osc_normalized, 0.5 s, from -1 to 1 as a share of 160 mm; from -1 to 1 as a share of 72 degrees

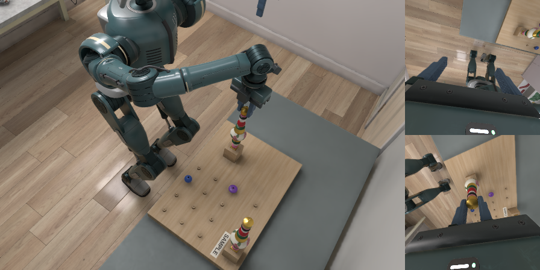R 516 -93 302, 0 0 -100, 99 -12 0, 25. L 391 214 456, 0 0 -100, 0 -100 0, 110. Base. Camera 741 -745 1118, -28 50 -82, 82 57 7

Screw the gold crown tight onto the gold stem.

[0.000, 0.003, -0.001, -0.004, 0.004, -0.810, 1.00, 0.000, 0.000, 0.000, 0.000, 0.000, 0.000, -1.00, 0.000, 0.000, 0.000]
